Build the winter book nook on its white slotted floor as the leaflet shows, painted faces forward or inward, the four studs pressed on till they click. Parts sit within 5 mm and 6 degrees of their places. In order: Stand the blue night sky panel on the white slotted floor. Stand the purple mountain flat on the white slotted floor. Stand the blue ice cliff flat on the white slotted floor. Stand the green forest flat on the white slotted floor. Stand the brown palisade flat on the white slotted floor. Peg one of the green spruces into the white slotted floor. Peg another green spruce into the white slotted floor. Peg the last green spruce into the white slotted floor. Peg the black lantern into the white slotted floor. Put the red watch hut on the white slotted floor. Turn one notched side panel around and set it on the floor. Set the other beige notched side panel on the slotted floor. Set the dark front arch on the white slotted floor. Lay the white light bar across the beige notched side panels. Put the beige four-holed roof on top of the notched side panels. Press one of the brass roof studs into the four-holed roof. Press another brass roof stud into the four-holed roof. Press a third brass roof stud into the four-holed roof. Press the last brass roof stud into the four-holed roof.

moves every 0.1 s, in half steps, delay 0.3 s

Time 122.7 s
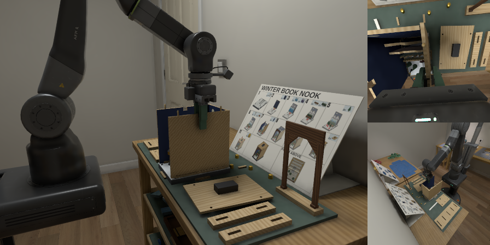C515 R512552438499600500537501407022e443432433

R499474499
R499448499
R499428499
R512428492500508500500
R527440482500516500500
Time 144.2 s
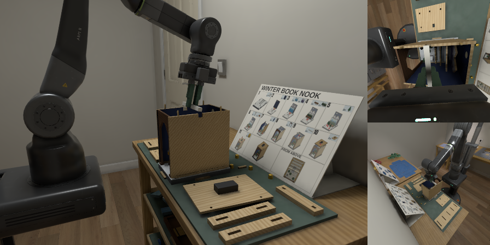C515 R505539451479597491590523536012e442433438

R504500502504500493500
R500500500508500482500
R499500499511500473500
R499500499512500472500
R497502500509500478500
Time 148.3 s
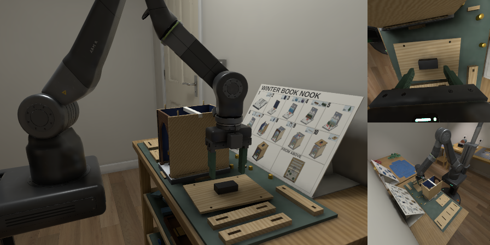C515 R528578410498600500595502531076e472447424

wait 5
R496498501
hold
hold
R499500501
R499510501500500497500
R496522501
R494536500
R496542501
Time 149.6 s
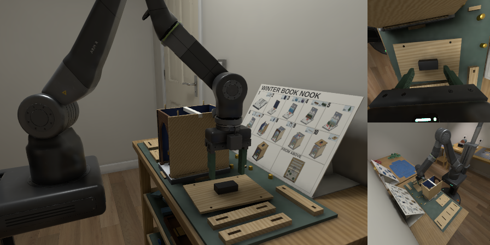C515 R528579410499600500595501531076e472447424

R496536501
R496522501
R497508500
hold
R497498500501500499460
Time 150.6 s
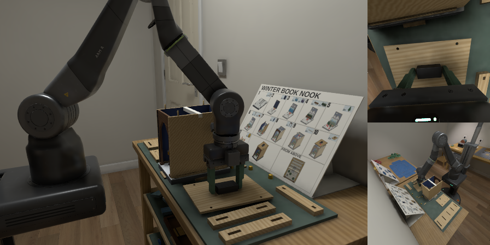C515 R527589410500600501595500531061e479452424

R497498500500500500490
hold
hold
hold
hold
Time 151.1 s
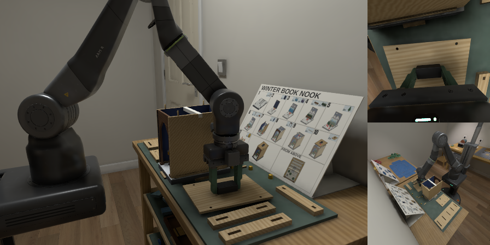C515 R527589410500600501595500531059e479452424

hold
R497480500
R497460500
R497434500
R499414501
R499400501
R497396503500498500500
R496394504
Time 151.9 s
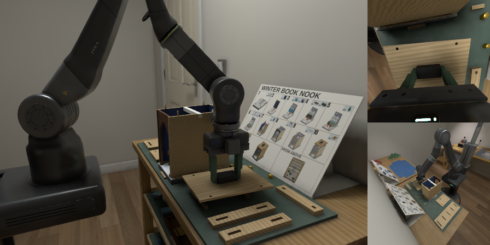C515 R527579410500600500595500531059e473448424

R494394508500496500500
R491396517
R485400525
R479406539500498500500
R473416550500496500500
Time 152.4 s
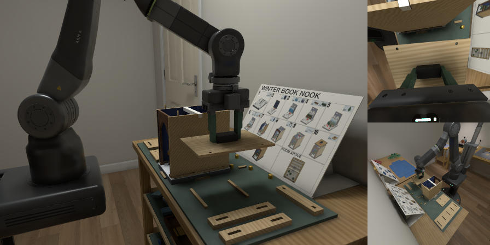C515 R526551411501600500594499533059e455437424

R467436564
R461458575501498501500
R457478585501496501500
R455490589
R454502588
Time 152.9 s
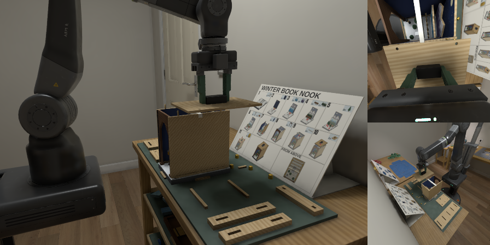C515 R519529425501600500594499535059e437430426

R458510581501498501500
R467516564
R476520545
R485522525
R494518511
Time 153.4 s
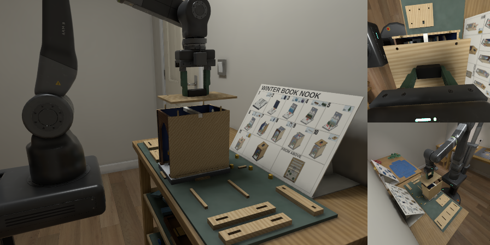C515 R508529447500600500593500537059e428428430

hold
R499502501
hold
hold
R499498499
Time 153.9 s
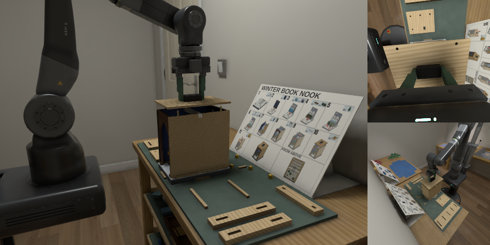C515 R506533452500600501593500537059e428428431

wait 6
R499500499
hold
hold
R500498500
R500500500
R500504500
R499508499
R499510499
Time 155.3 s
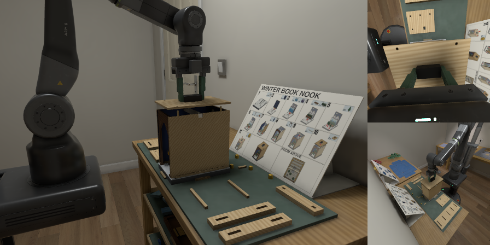C515 R506534452500600501593500537059e428428431

R499510499
R499510499
R500508500
R499508501
R497510500
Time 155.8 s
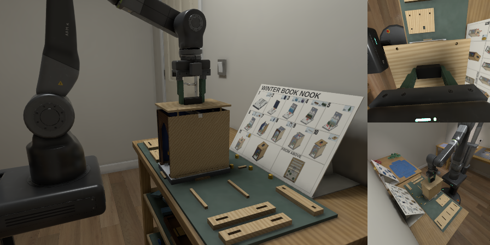C515 R506536452500600501593500537059e429429432

R499510499
R499506499
hold
hold
R499500499500500500511
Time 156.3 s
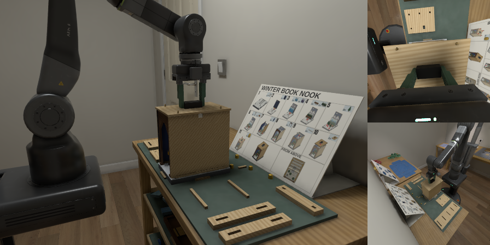C515 R506539452500600501593500537059e431429433

hold
hold
R499500501
R499498501
R500480500
R501460499
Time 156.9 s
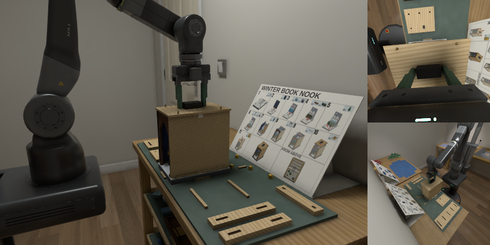C515 R506539452500600501593500537070e431429433

R517452500501498501500
R541458505501494501500
R566472509506484503500
R585484511508474506500
R592494512511468506500
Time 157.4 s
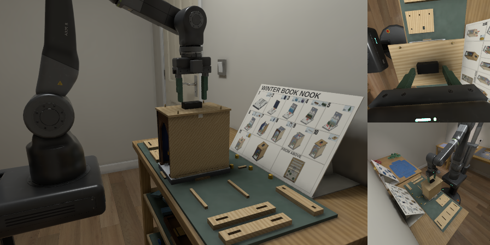C515 R507532452500600501592500538070e429429432

R589502512511466506460
R583510512511466506460
R579520511511466509460
R572538506511468509460
R559556504508468509478
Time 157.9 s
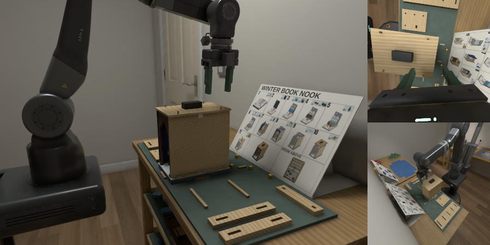C515 R529529455494599508581500559070e448435436

R540570501508466509500
R523580501508466509500
R507584496507468510500
R494586494507468510500
R487586493505466511500
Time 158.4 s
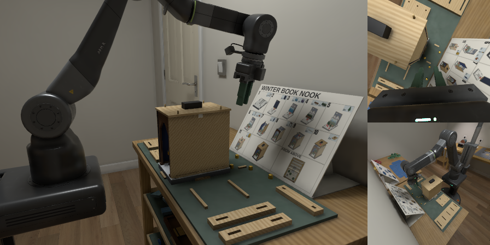C515 R547541457481597513558501581025e472449441

R482586492505466511500
R479586492505468511500
R478582491504472510500
R482570492501480507500
R485558495500488503500
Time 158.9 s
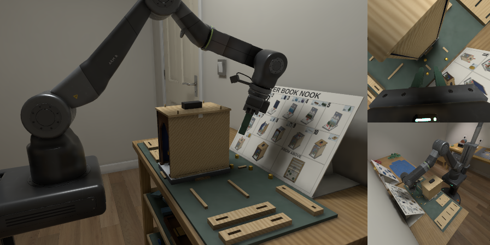C515 R546565456467594510530500595025e486462444

R487540495
R492524497
R496510498500500500500
hold
hold
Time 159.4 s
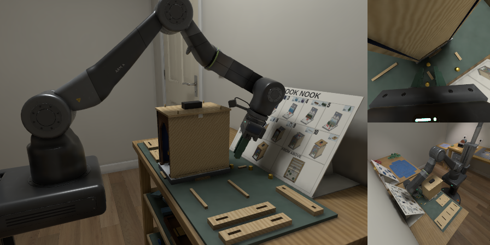C515 R542583454460591506514500599025e493471446

hold
hold
R494508500
R490518501
R486526502
R483530502
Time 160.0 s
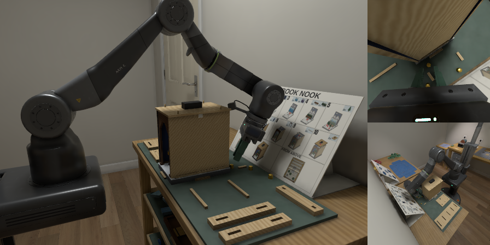C515 R542584454460591506514500599025e493471446

R487526501
R490516501
R494506500
hold
hold
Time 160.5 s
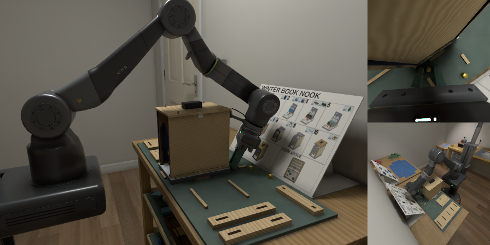C515 R539591454460591506514500599025e494473447

R497498500500500500475
hold
hold
hold
hold
hold
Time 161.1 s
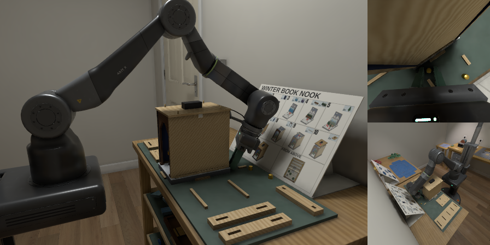C515 R538592454460591506514500599014e494474447

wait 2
R500484500
R501466499
R511444497
R524430496
R534414495
R538406494
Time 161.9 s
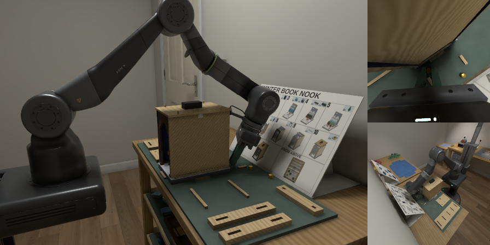C515 R539587454460591506514500599013e493472447

R536398491
R529398489
R517396486
R502398482
R474404475
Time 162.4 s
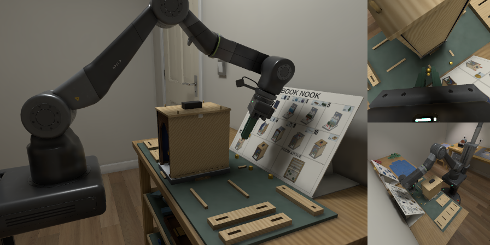C515 R548563452460591506514500599013e490466444

R450416470
R429434468
R413452467
R402468466
R398480468
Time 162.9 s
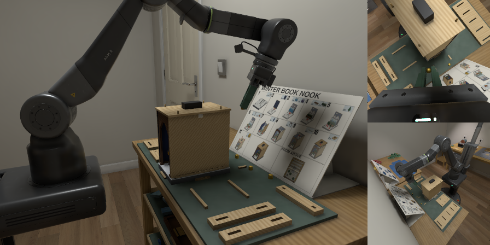C515 R543538446460592506514499599013e480455439

R396488469
R397490470
R402494472
R409500474
R423508480
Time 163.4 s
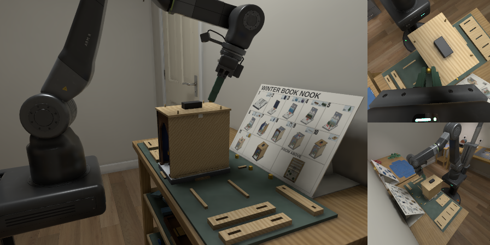C515 R517531437460591506514499599013e458439433

R440512486
R462514492
R480512497
R492506500
hold
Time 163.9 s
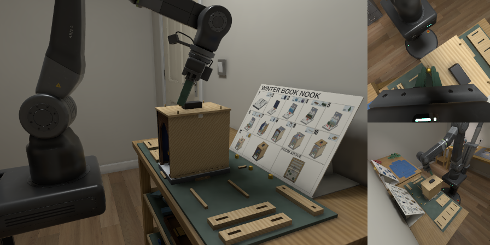C515 R496533431460591506514500599013e441431428

hold
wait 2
R499502501
R497506500
R497508500
R499510499
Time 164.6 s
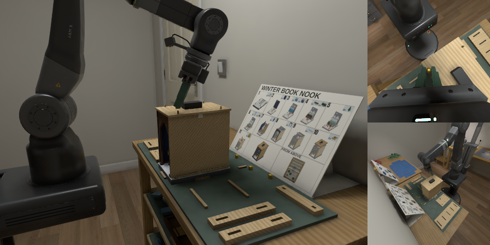C515 R495534431460591506514500599013e440431428

R500512500
R499510501
R497510500
R497510500
R497510500
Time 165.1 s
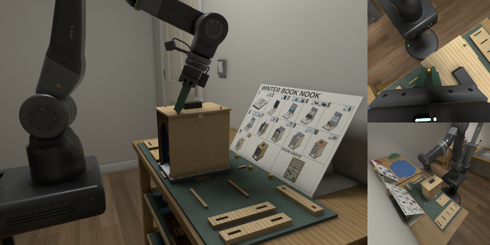C515 R495537431460591506514500599013e441432428

R497514500
R497516500
R500498500
hold
R497498500
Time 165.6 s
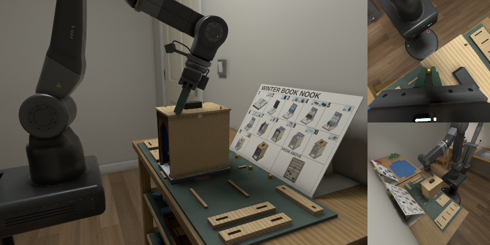C515 R495539431460591506514499599013e443432429

R497498500
hold
hold
R497498500500500500510
R497498500500500500508
hold
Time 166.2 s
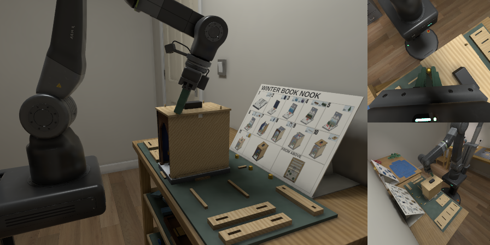C515 R495538431460591506514500599013e442432429

hold
hold
R503488500
R510474499
R527464496
R547464497500500497500
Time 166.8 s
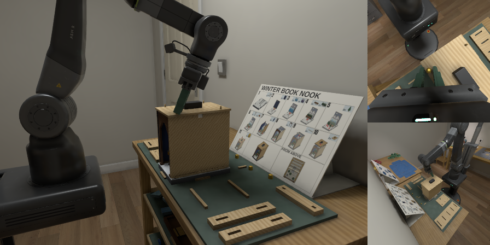C515 R495538431460591506514500599021e442432429

R571480499499500493500
R590504502499500490500
R600524504499500487500
R600536504498500486504
R595544504498500483500
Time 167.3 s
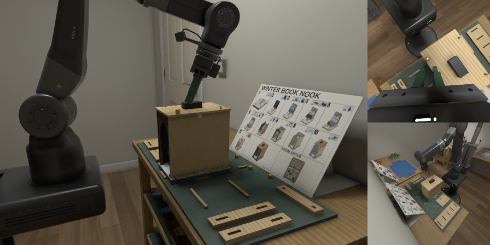C515 R505531431462592506514500599021e446433429

R593548505498500483500
R590552505498500483500
R590556505496500482500
R586562504496500482500
R579570505498500483500
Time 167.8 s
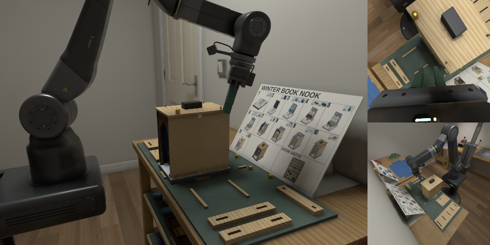C515 R532541432474596504514500599025e465442432

R571578505498500483500
R564582503499500482500
R551584504498500483500
R538586502498500486500
R523576503499500487500
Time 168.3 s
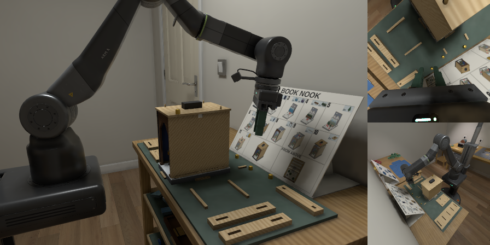C515 R555559433488599501514500599025e481455435

R510562502
R503544500
R500530500
R499514501
hold
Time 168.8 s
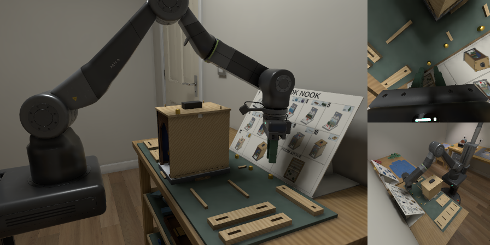C515 R565580434499600500514500599025e491466437

hold
hold
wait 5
R497506500499500499500
R497518500
R499530501
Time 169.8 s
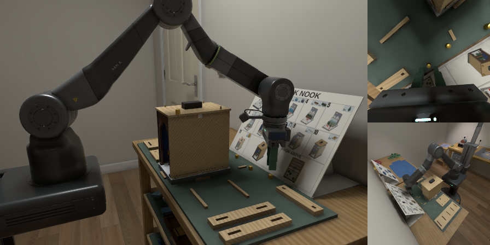C515 R565584434499600500514500599025e492468437

R499536501
R497528500
R497518500
hold
hold
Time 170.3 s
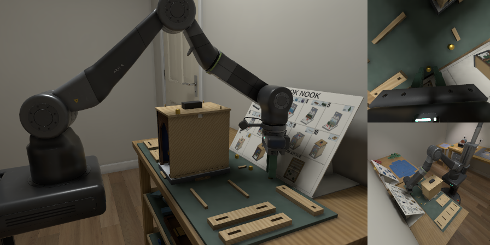C515 R565591434500600500514500599025e495471438

R497498500500500500475
hold
hold
hold
hold
hold
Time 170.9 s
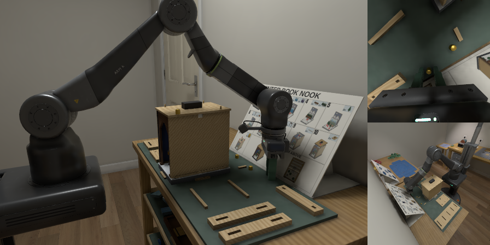C515 R565593434500600500514500599025e496472438

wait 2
R499482501
R499462501
R497436500
R493414501
R489398503
R483394505
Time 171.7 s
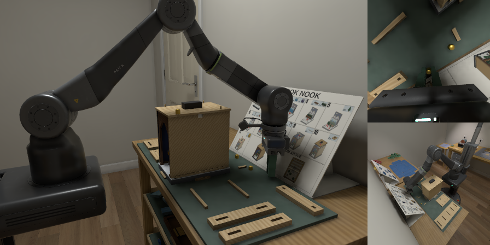C515 R565589434500600500514500599013e494470438

R474394508
R464396509
R452402513
R442408517
R429420521
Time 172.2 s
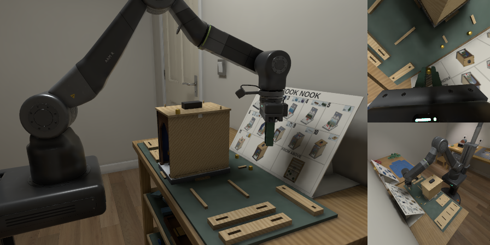C515 R562563435500600500514500599013e482456436

R419432525
R414444526
R416454525
R427470519
R442486514
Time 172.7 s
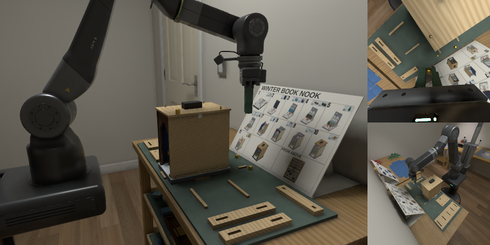C515 R545540439500600500514500599013e461441435

R463502510
R483512505
R494510503
hold
hold
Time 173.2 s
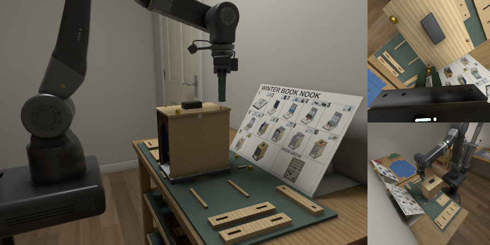C515 R528534444500600500514500599013e446434434

hold
hold
R499502499
R499506499
R497508500
R497508500
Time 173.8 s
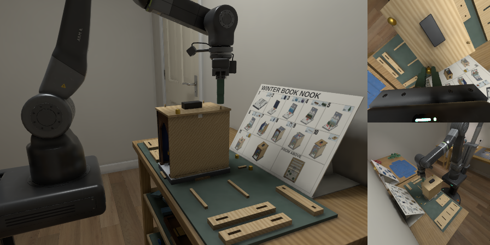C515 R527535445500600500514500599013e446434434

R497510500
R499510499
R499510499
R497510500
R497510500
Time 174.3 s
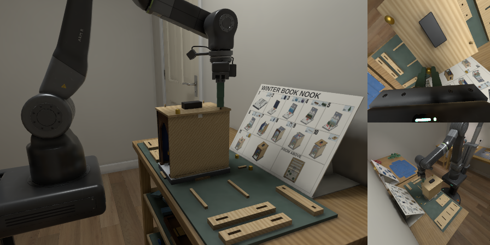C515 R527538444500600500514500599013e447434435

R497514500
R497516500
hold
hold
R497506500
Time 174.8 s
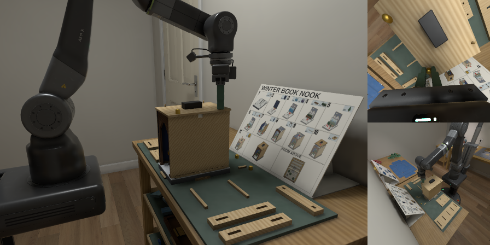C515 R527539444500600500514500599013e448434435

R497500500500500500510
R497498500500500500508
hold
hold
R497496500
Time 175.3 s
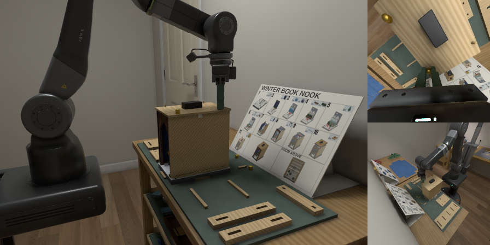C515 R527539444500600500514500599013e447434435

R497488500
R500478500
R513464502500502500500
R528460504
R554484510500506500500
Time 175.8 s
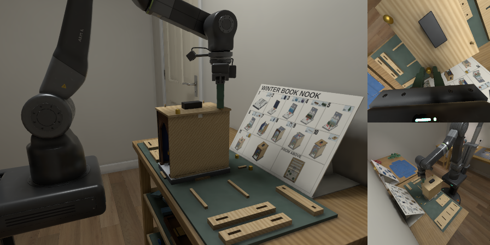C515 R527538445500600500514500599021e447434435

R575518515500510500500
R584546516500512500500
R580560515500512500504
R566576512500512500500
R549592508501514499500
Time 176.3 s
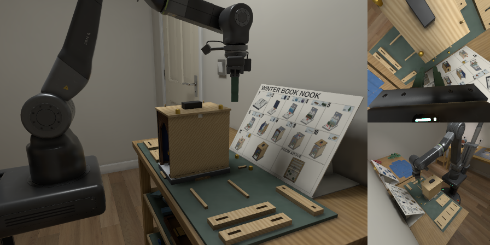C515 R541535447500600500519500598021e455438437

R531602506500514497500
R515606505500514497500
R501606504501512499500
R493598501501510499500
R489582500500508500500
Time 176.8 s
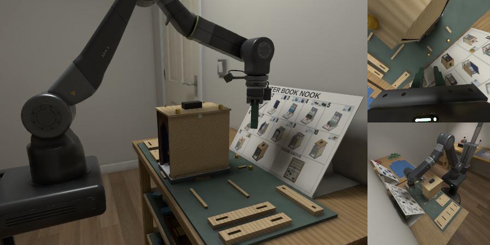C515 R556559450500600500531501595025e475451442

R487564501499506499500
R490542501
R493524498
R496510498
hold
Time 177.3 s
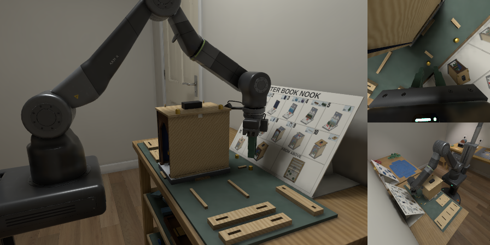C515 R554582450500600500539500592025e484461446

hold
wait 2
R497508500
R497520500
R497530500
R500534500
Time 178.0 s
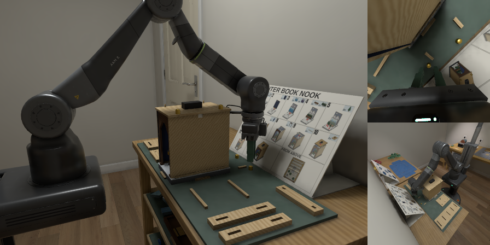C515 R554584450500600500539500592025e485462446

R500528500
R499518499
R497506500
R497500500
hold
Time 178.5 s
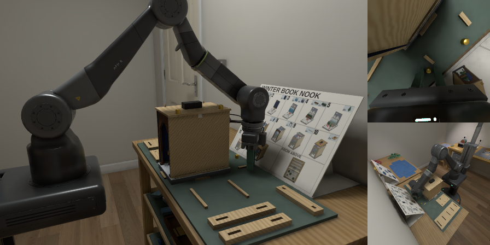C515 R554592450500600500539500592025e489466447

R499498499500500500475
hold
hold
R499498501
hold
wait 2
